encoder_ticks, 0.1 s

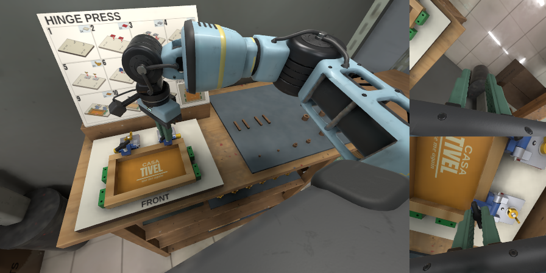R joints 127 22 -91 92 -84 92 -43, 520 -66 90, 0 0 -100, 92 40 0, 13. L joints 145 63 -82 116 -65 112 -96, 401 308 244, 0 0 -100, -42 91 0, 25. Torso joints 367. Base. Head -26 48. Camera 199 -35 416, 60 -29 -74, -44 -90 0
3492,2293,1016,3096,1098,3090,1562,13,3701,2759,1113,3364,1308,3318,952,25,367,0,0,2048,1752,2594

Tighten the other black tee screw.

3492,2293,1016,3096,1098,3090,1562,0,3701,2759,1113,3364,1308,3318,952,25,367,0,0,2048,1753,2594
